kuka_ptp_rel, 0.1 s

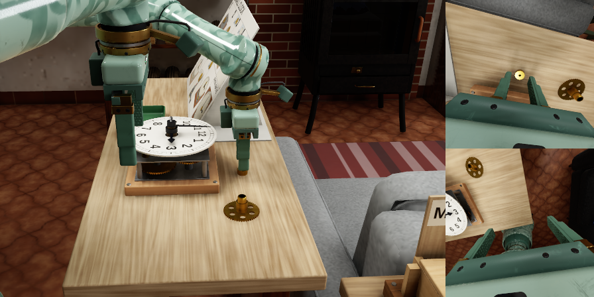R joints 133 36 -101 112 -99 106 -140, 456 -133 1001, 0 0 -100, 0 -100 0, 110. L joints 106 18 -107 62 125 -91 71, 641 139 814, 1 1 -100, 0 -100 -1, 35. Torso joints 209. Base. Camera 534 -768 1304, 7 89 -46, 100 -7 1

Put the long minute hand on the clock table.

L: PTP_REL {A1 3.00, A2 0.91, A3 -1.38, A4 2.56, A5 2.44, A6 -0.62, A7 1.25}
